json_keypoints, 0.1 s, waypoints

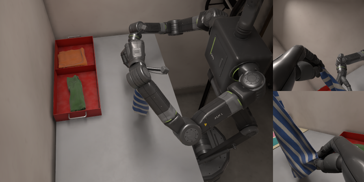R 455 -129 219, -20 76 -62, 90 40 19, 0, tips 16 46 124, 21 54 127, 5 49 126, -13 47 122, -28 49 109. L 451 -8 449, -5 -71 -70, 5 70 -71, 0, tips 16 -52 123, 23 -56 127, 5 -40 120, -12 -47 121, -28 -49 109. Base. Camera 585 825 1234, -9 -61 -79, -99 15 0
{"right": {"points": [479.1, -219.8, 293.4, 445.6, -133.1, 216.9, 463.6, -125.2, 220.6], "thumb": [15.6, 45.8, 123.7], "index": [21.1, 54.4, 126.7], "middle": [4.8, 48.7, 126.1], "ring": [-12.8, 47.0, 121.8], "little": [-27.6, 48.8, 109.4]}, "left": {"points": [457.0, 77.2, 533.3, 451.4, -1.0, 441.9, 450.4, -15.0, 456.2], "thumb": [15.9, -51.6, 122.6], "index": [23.4, -56.2, 127.1], "middle": [5.3, -39.7, 120.2], "ring": [-12.4, -46.9, 121.2], "little": [-28.0, -49.2, 109.1]}, "base": [0.0, 0.0, 0.000]}

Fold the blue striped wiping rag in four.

{"right": {"points": [483.0, -219.9, 313.2, 463.5, -137.8, 227.3, 481.8, -131.1, 232.0], "thumb": [21.5, 83.7, 99.7], "index": [19.0, 28.0, 113.9], "middle": [5.0, 36.3, 118.6], "ring": [-12.8, 46.9, 121.8], "little": [-27.0, 48.7, 109.3]}, "left": {"points": [457.9, 95.3, 526.6, 468.2, 18.9, 434.1, 470.2, 4.8, 448.1], "thumb": [21.3, -86.0, 99.7], "index": [18.9, -28.7, 113.7], "middle": [4.6, -38.1, 119.6], "ring": [-12.4, -46.7, 121.1], "little": [-27.9, -49.7, 109.1]}, "base": [0.3, -0.2, 0.000]}
